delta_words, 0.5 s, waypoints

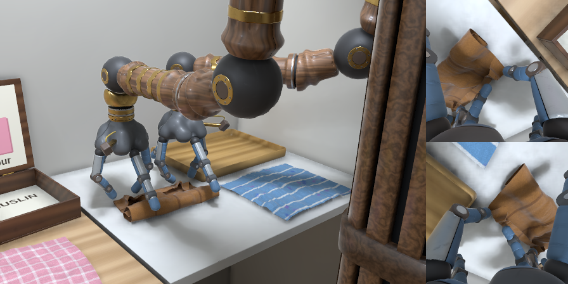R -69 477 1118, 0 100 0, -79 0 -62, 40, tips 0 -30 179, 146 0 157, 0 30 179, -139 0 163. L -203 476 1014, 0 100 0, -79 0 -62, 40, tips 0 30 178, 146 0 157, 0 -30 179, -146 0 158. Camera 516, 1 32 95, 100 -3 0

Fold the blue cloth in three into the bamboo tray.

R right 9 up 41 near 6 close 1t500500500i500500500m500501500r494500494 L right 7 up 41 near 7 open 1t500499500i499500500m500499500r500500500
